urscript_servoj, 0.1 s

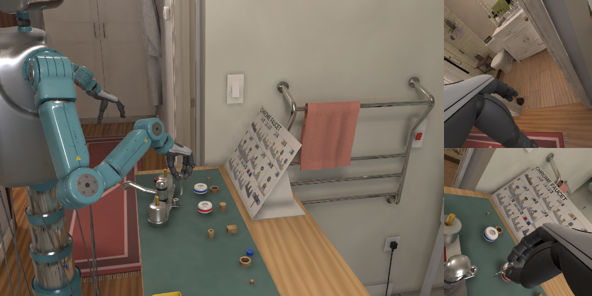R joints -6 36 -8 129 18 -73 25, 382 -274 147, 6 0 -100, 100 6 6, 8, tips 15 34 124, 24 56 125, 7 57 125. L joints 49 79 -80 131 23 -62 83, 371 335 162, 0 0 -100, -98 -20 0, 96, tips 15 12 123, 21 -106 124, 4 -106 125. Torso joints 482. Base. Camera -210 -1383 780, 52 76 -39, 83 -55 2
servoj([-0.1131, 0.6218, -0.1479, 2.2594, 0.3161, -1.2761, 0.4447]) # right
rq_move(234) # right
set_thumb([0.015, 0.034, 0.124]) # right
set_index([0.024, 0.056, 0.125]) # right
set_middle([0.007, 0.057, 0.125]) # right
servoj([0.8505, 1.3706, -1.3895, 2.2793, 0.4023, -1.0827, 1.4492]) # left
rq_move(0) # left
set_thumb([0.015, 0.012, 0.123]) # left
set_index([0.021, -0.106, 0.124]) # left
set_middle([0.004, -0.106, 0.125]) # left
set_torso([0.482])
set_base([0.000, 0.000, 0.0000])

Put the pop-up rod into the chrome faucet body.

servoj([-0.0682, 0.6073, -0.2317, 2.2675, 0.3274, -1.2774, 0.3931]) # right
rq_move(255) # right
set_thumb([0.016, 0.044, 0.121]) # right
set_index([0.023, 0.052, 0.124]) # right
set_middle([0.006, 0.052, 0.123]) # right
set_base([0.000, 0.000, 0.0003])
